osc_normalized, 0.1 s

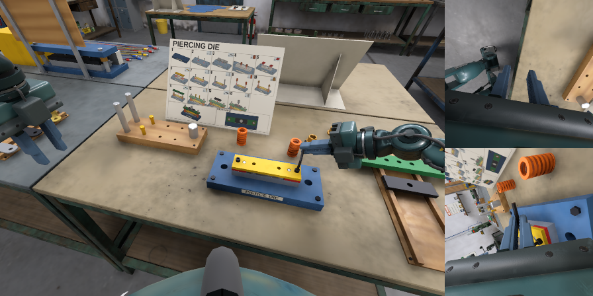R 514 -228 104, 45 74 -50, -23 -45 -86, 5. L 391 331 212, -1 1 -100, 96 -27 -1, 30. Base. Head 0 43. Camera 112 0 480, 73 0 -68, 0 -100 0

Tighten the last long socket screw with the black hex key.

[-0.012, -0.015, 0.000, 0.001, -0.002, -0.074, 0.99, 0.000, 0.000, 0.000, 0.000, 0.000, 0.000, 0.46, 0.000, 0.000, 0.000, 0.000, 0.000]
